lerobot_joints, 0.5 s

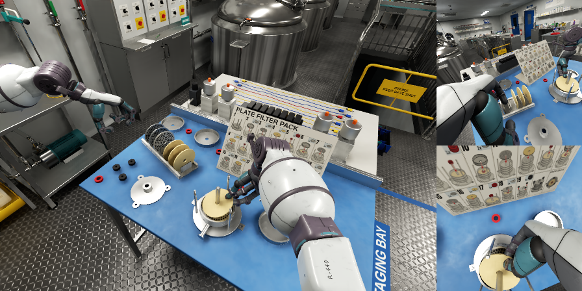R joints 124 61 -105 96 106 -83 82, 670 -311 102, -50 58 -64, 41 -49 -77, 0, tips 22 48 152, 30 68 155, 5 68 154. L joints 106 65 -67 123 84 -62 46, 636 150 251, -13 -35 -93, -94 35 -1, 26, tips 24 -26 134, 25 -90 136, 8 -54 93. Torso joints 437. Base. Camera 243 -471 773, 65 34 -68, 48 -88 2
{"right_j1.pos": 124.3, "right_j2.pos": 60.8, "right_j3.pos": -104.9, "right_j4.pos": 95.6, "right_j5.pos": 105.8, "right_j6.pos": -82.8, "right_j7.pos": 81.9, "right_grip.pos": 0, "right_thumb_x.pos": 22.0, "right_thumb_y.pos": 48.0, "right_thumb_z.pos": 152.4, "right_index_x.pos": 29.7, "right_index_y.pos": 68.0, "right_index_z.pos": 154.6, "right_middle_x.pos": 5.3, "right_middle_y.pos": 67.6, "right_middle_z.pos": 154.4, "left_j1.pos": 106.0, "left_j2.pos": 64.8, "left_j3.pos": -67.1, "left_j4.pos": 123.4, "left_j5.pos": 84.4, "left_j6.pos": -61.7, "left_j7.pos": 45.7, "left_grip.pos": 22, "left_thumb_x.pos": 23.9, "left_thumb_y.pos": -25.9, "left_thumb_z.pos": 133.6, "left_index_x.pos": 24.6, "left_index_y.pos": -90.1, "left_index_z.pos": 135.5, "left_middle_x.pos": 8.3, "left_middle_y.pos": -54.2, "left_middle_z.pos": 93.4, "t1.pos": 437.2, "forward.pos": 0.0, "left.pos": 0.0, "turn_left.pos": 0.0}

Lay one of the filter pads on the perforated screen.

{"right_j1.pos": 124.7, "right_j2.pos": 61.2, "right_j3.pos": -105.8, "right_j4.pos": 99.1, "right_j5.pos": 99.7, "right_j6.pos": -80.8, "right_j7.pos": 85.6, "right_grip.pos": 0, "right_thumb_x.pos": 23.7, "right_thumb_y.pos": 58.9, "right_thumb_z.pos": 148.8, "right_index_x.pos": 29.8, "right_index_y.pos": 59.8, "right_index_z.pos": 151.6, "right_middle_x.pos": 5.7, "right_middle_y.pos": 63.2, "right_middle_z.pos": 152.3, "left_j1.pos": 106.0, "left_j2.pos": 64.8, "left_j3.pos": -67.1, "left_j4.pos": 123.4, "left_j5.pos": 84.3, "left_j6.pos": -61.7, "left_j7.pos": 45.7, "left_grip.pos": 22, "left_thumb_x.pos": 23.9, "left_thumb_y.pos": -26.1, "left_thumb_z.pos": 133.7, "left_index_x.pos": 24.3, "left_index_y.pos": -90.1, "left_index_z.pos": 135.5, "left_middle_x.pos": 8.8, "left_middle_y.pos": -54.2, "left_middle_z.pos": 93.2, "t1.pos": 437.1, "forward.pos": 0.0, "left.pos": 0.1, "turn_left.pos": 0.0}
